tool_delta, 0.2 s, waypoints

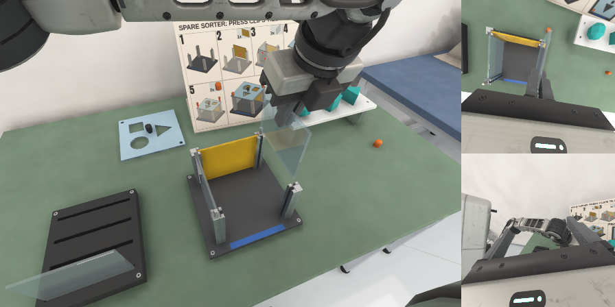R 185 -62 144, -81 7 59, 58 25 77, 110. L 90 231 289, -10 96 28, 94 1 33, 4. Base. Head -14 48. Camera 461, 0 74 67, 100 0 0

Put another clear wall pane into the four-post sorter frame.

R500500500500500500500 L497503510500500498496 B500500500
